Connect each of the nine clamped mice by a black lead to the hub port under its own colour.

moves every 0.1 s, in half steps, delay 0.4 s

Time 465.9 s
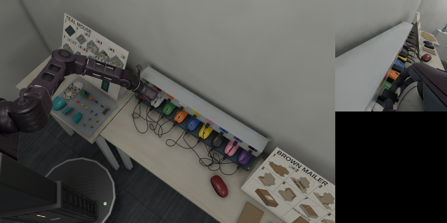C564 R492790413525592530581497441004t514526591i515550592m505536554r492534549l484529549e401722411

hold
R506498511
hold
hold
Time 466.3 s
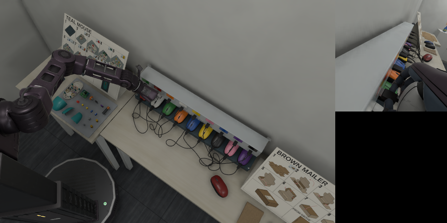C564 R492790413525592531581497442004t513526591i515550592m505536554r492534549l484529549e401723410

hold
hold
R504498511
hold
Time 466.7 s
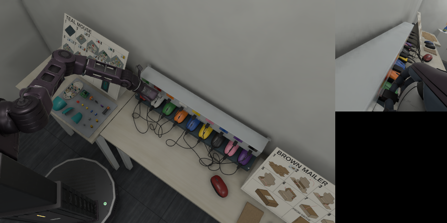C564 R492790413525592531581497442004t513527591i515550592m505536554r492534549l484529549e401723410

R507498513
hold
R506498511
hold
R504498511
hold
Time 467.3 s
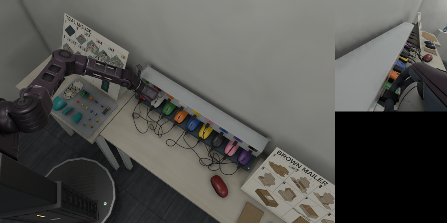C564 R493790414525592531581497442004t512527591i515550592m505536554r492534549l484529549e401723410

hold
hold
hold
R500498506499502498500
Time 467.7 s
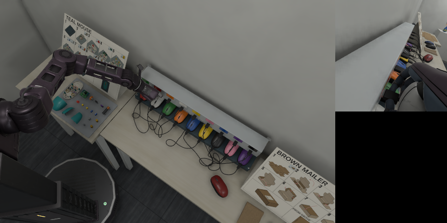C564 R493790414525592531581497442003t512527590i515550592m505536554r492534549l484529549e402723410

R501498508499506498500
R501498510500508500500
R501498510500506500500
R504498511500504500500
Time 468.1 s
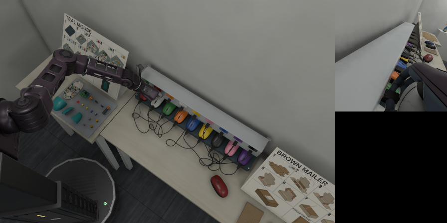C564 R493790414525592531581497442003t512527590i515550592m505536554r492534549l484529549e402722411

hold
hold
hold
hold
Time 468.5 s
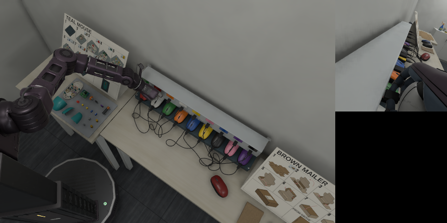C564 R493790414527592530579497438003t511528590i515550592m505536554r492534549l484529549e402722411

R499498504t506518489i504481487l500500501
R497498499500500500500t502506497i501493497l500500501
Rt500499500i500501500l501500500
R497498499t500497500i500503500l501500500
R493496492t500494501i500505500e501488504
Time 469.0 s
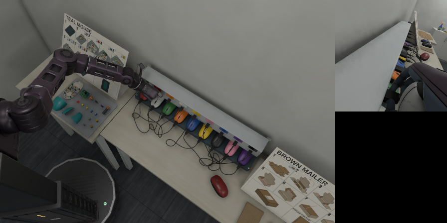C564 R493790415527592529578497438003t511528590i515550592m505536554r492534549l484529549e402722411

R488492485t500484500i498516498m500500504r500500503l499501500
R484478478t501487501m500500505l499502499
R481466475500502500500t502492501i499510499m500500505r500499503
R475456458502510499500t502498500i500502500m500500505r500500502l500501500
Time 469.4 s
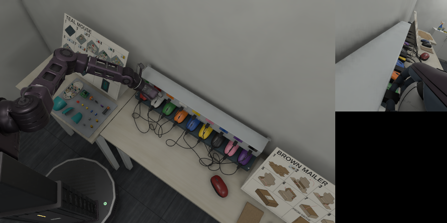C564 R493790415527592529578497438005t511526590i515552593m505536554r492534549l484529549e402721411

R467454437503518497500r500500502l500501500
R461458412503528497500t501501499m500501503r500500502e464480506
R461462395505536496500l500501500e475476507
R473468382505544496500r500500502l500501501
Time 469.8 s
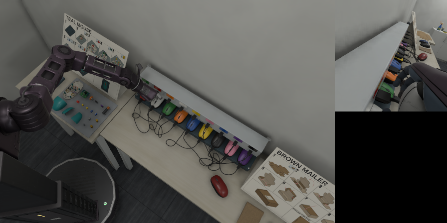C564 R491787412527592529578497438026t512513591i513567591m505536558r492534552l483531548e400718412

R491470378504548494500
R506474373504550494500e546488505
R513474375504550494500l500501501e561488504
R515476380504548494500e570488501
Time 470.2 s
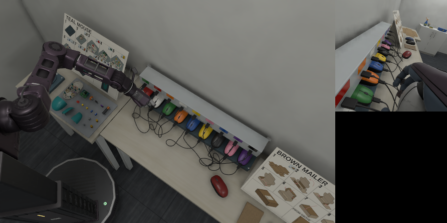C564 R485779397533590527567498426026t513513590i514566591m505537562r492533554l483532548e393714413

R513478392505542496500e570488499
R510482414503532497500e560492496
R507488440501522497500
R502492470499512498500
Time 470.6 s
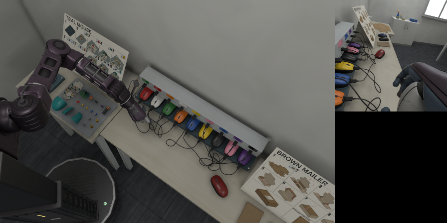C564 R485774374543588518541499409025t513513590i514566591m505537562r492533555l482532550e399712414

R500496487
hold
hold
hold
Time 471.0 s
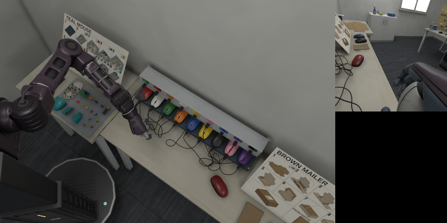C564 R488770357549587510520500402025t513514590i514566591m505537562r492533555l482533550e410711414

hold
hold
hold
hold
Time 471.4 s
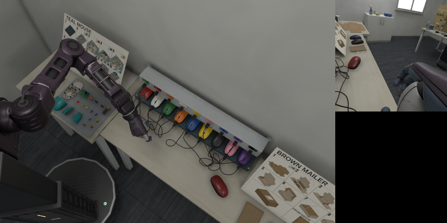C564 R488770356549587509518500402025t513514590i514566591m505537562r492533555l482533550e411711413

hold
hold
hold
hold
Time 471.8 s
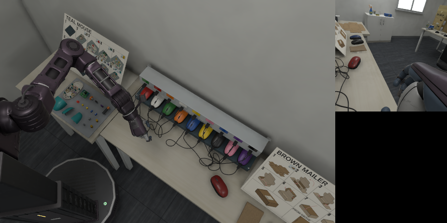C564 R488770356549587509518500402025t513514590i514566591m505537562r492533555l482533550e411711413

hold
hold
hold
hold
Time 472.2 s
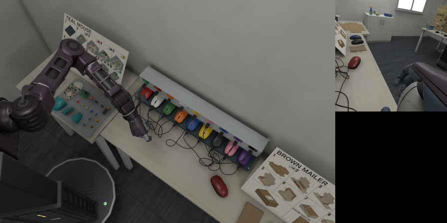C564 R488770356549587509518500402025t513514590i514566591m505537562r492533555l482533550e411711413

done
